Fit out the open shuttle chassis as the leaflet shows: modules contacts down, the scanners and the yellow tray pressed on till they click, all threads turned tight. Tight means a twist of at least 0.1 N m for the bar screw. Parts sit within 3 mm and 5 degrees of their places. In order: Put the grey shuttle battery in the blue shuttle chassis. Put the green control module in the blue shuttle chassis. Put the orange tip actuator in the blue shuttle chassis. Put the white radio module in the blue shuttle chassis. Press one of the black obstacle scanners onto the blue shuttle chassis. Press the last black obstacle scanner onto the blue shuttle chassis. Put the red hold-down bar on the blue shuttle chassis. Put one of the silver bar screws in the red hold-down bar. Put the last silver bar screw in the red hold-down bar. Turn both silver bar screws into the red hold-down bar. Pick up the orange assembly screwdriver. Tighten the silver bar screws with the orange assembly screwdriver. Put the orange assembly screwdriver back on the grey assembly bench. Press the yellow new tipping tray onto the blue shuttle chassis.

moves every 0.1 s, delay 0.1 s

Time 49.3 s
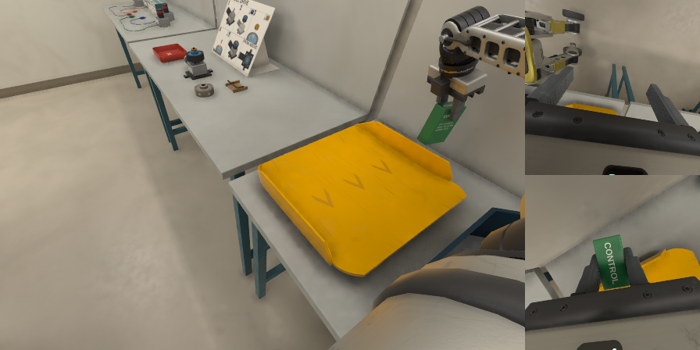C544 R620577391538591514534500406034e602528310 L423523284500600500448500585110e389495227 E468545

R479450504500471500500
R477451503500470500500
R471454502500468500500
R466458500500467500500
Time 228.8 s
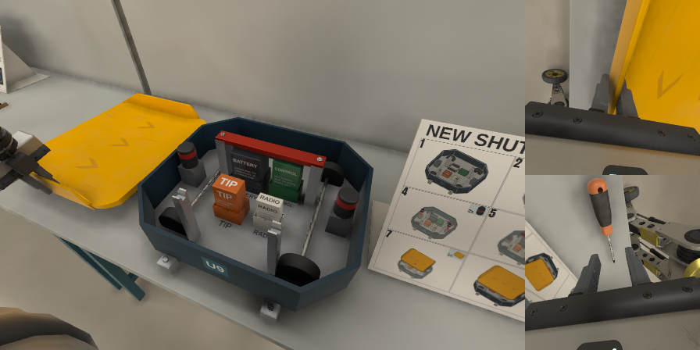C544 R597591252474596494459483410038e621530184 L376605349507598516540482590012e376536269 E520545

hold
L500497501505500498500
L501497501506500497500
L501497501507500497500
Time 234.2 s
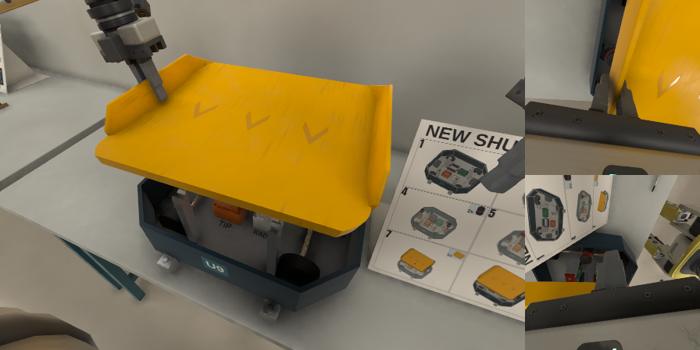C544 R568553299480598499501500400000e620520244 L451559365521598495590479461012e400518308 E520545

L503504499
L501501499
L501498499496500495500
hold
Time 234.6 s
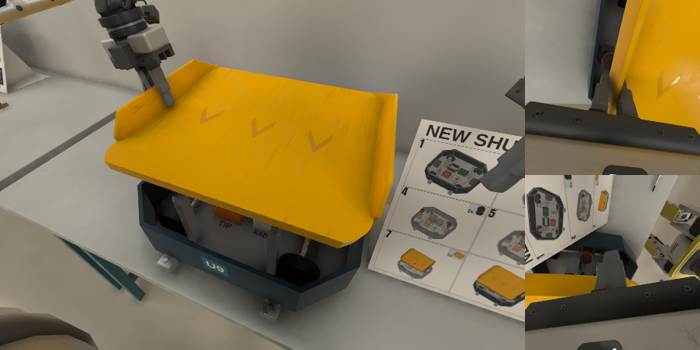C544 R568553299480598500501500400000e620520244 L452562365521598495589478461012e400518309 E520545

L501497499496500495500
hold
L501498498
L501499498
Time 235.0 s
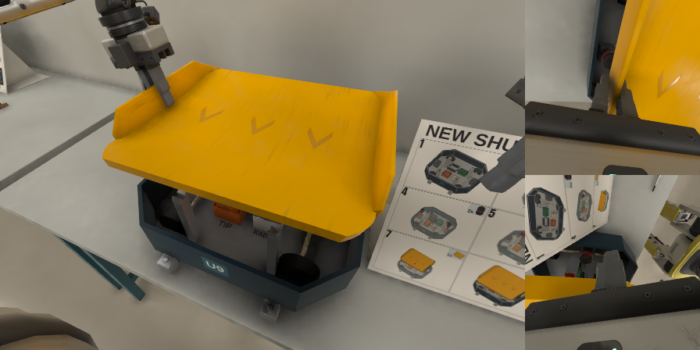C544 R568553299480598500501500400000e620520244 L452562365522597492589477462012e401518309 E520545

L501503498497501496500
L501508497
L501511497497500496500
L501511497
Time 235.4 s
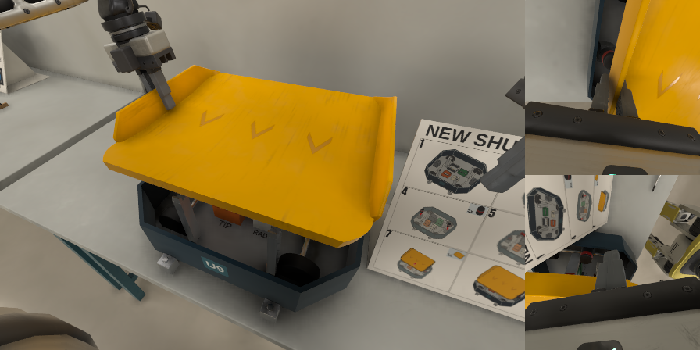C544 R568553299479598500501500400000e620520244 L452564364521597491589477461012e401519309 E520545

L501510497
L500509498498501496500
L501507499
L501507498
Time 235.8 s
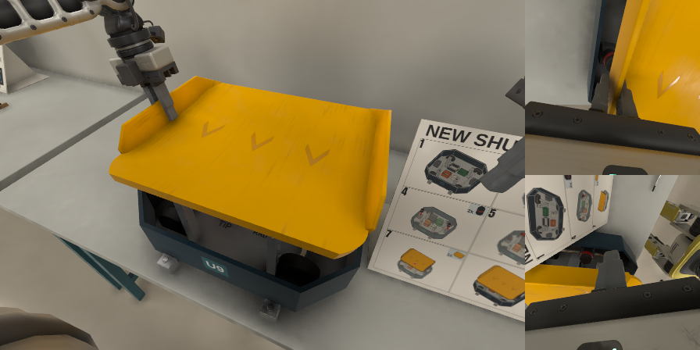C544 R568553299479598500501500400000e620520244 L451570364520597491589478461012e400521309 E520545

L501506498
L501505499498499496500
L501502500498500498500
L500501499499500499500
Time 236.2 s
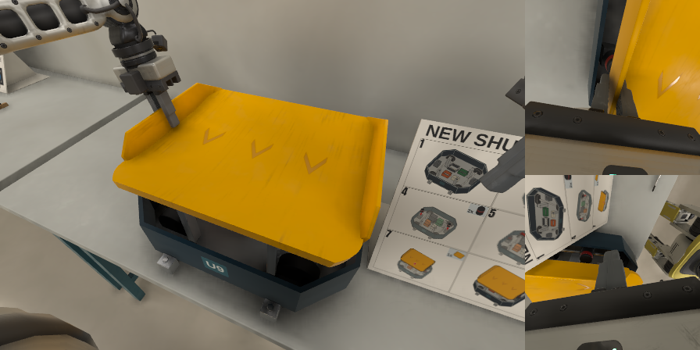C544 R568553299480598500501500400000e620520244 L452574364520598491590478461012e400522309 E520545

L499501498499500499500
L500501499499500499500
L500501499
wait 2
R493499504
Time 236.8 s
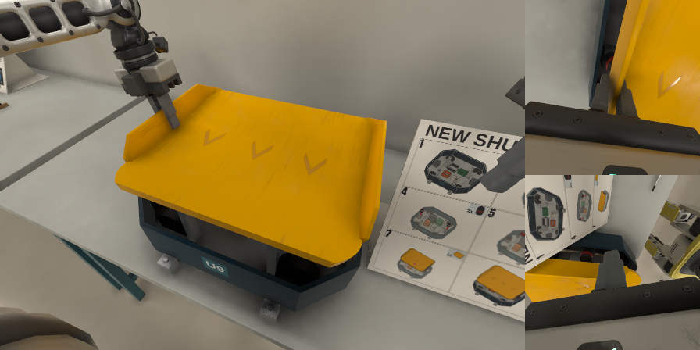C544 R568553299479598500501500400000e620520244 L451574364519598492590480461011e400522309 E520545

R485498509
R472497516500499500500
R462496521500498500500
R456497524500498500500
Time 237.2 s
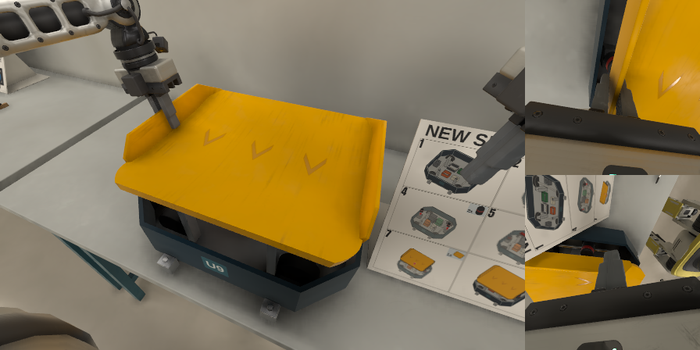C544 R559552305479598499502499400000e613518255 L451574364519598492590480461011e400522309 E520545

R454499524501498500500
R454502525501498500500
R454505525
R455509524500498500500
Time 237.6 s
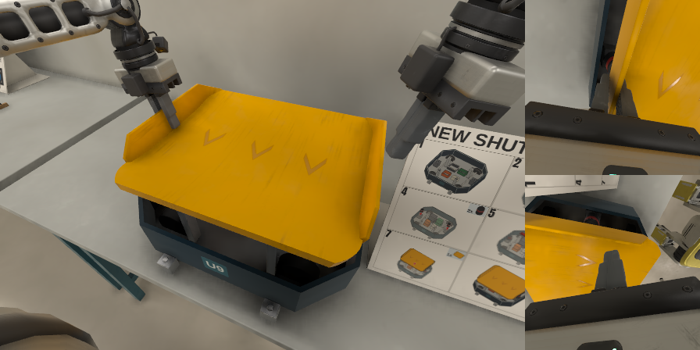C544 R539552316480598499505500400000e599516270 L451574364519598492590480461011e400522309 E520545

R455512524
R456515524501498501500
R457517524501498501500
R458519524501498500500
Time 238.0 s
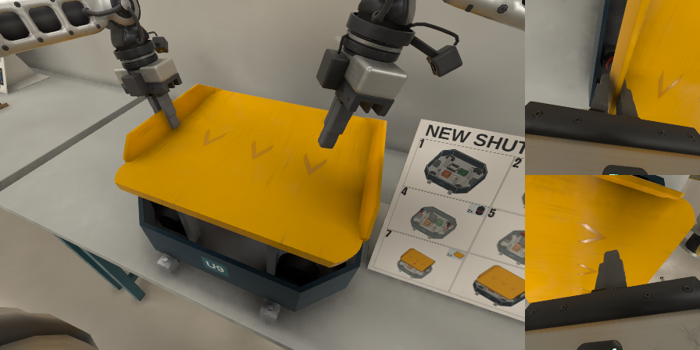C544 R519557326479598498508500400000e581518282 L451574364519598492590480461011e400522309 E520545

R458521523501498500500
R461523521501498500500
R467524518
R479523513
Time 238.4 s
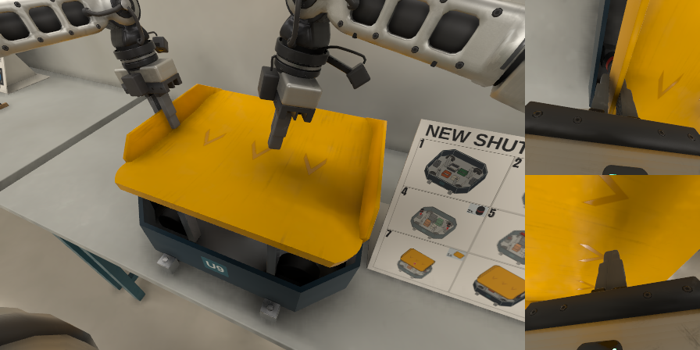C544 R501567336480598497511500401000e561522287 L451574364519598492590480461011e400522309 E520545

R490520507500499501500
R497516503
R499512501501500500500
R500512500
